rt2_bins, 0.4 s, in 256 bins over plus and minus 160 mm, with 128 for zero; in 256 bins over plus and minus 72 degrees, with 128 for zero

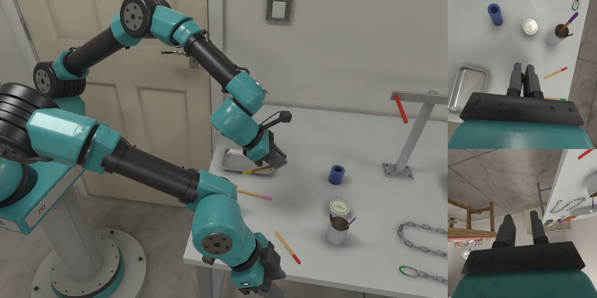R 878 -293 170, 58 6 -81, -8 100 1, 30. L 825 56 178, 68 19 -71, 23 -97 -4, 9. Camera 885 -642 807, -22 72 -65, 96 30 0

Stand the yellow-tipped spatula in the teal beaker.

0 128 128 128 128 128 128 174 85 101 167 137 94 129 255
